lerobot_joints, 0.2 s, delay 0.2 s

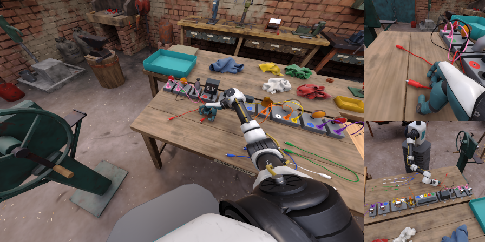R joints 27 42 75 81 -81 -20, 503 -381 803, -19 49 -85, 93 36 -1, 32, tips 15 15 107, 16 81 107, 6 43 73, -10 40 64, -22 40 59. Torso joints 297. Base. Camera 100 -37 1390, 57 -27 -78, -39 -92 3
{"j1.pos": 27.1, "j2.pos": 41.9, "j3.pos": 74.7, "j4.pos": 81.3, "j5.pos": -81.1, "j6.pos": -19.7, "grip.pos": 33, "thumb_x.pos": 14.8, "thumb_y.pos": 15.0, "thumb_z.pos": 107.1, "index_x.pos": 15.6, "index_y.pos": 81.0, "index_z.pos": 106.9, "middle_x.pos": 6.5, "middle_y.pos": 43.0, "middle_z.pos": 73.5, "ring_x.pos": -9.7, "ring_y.pos": 39.9, "ring_z.pos": 64.2, "little_x.pos": -21.7, "little_y.pos": 39.8, "little_z.pos": 58.5, "t1.pos": 296.5, "forward.pos": 0.0, "left.pos": 0.0, "turn_left.pos": 0.0}

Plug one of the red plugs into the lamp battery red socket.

{"j1.pos": 31.6, "j2.pos": 44.6, "j3.pos": 73.3, "j4.pos": 82.8, "j5.pos": -85.0, "j6.pos": -18.4, "grip.pos": 29, "thumb_x.pos": 15.4, "thumb_y.pos": 16.8, "thumb_z.pos": 106.0, "index_x.pos": 15.7, "index_y.pos": 76.9, "index_z.pos": 107.0, "middle_x.pos": 6.5, "middle_y.pos": 43.1, "middle_z.pos": 73.9, "ring_x.pos": -9.7, "ring_y.pos": 40.0, "ring_z.pos": 65.6, "little_x.pos": -21.6, "little_y.pos": 39.3, "little_z.pos": 59.0, "t1.pos": 296.6, "forward.pos": 0.0, "left.pos": 0.0, "turn_left.pos": 0.0}
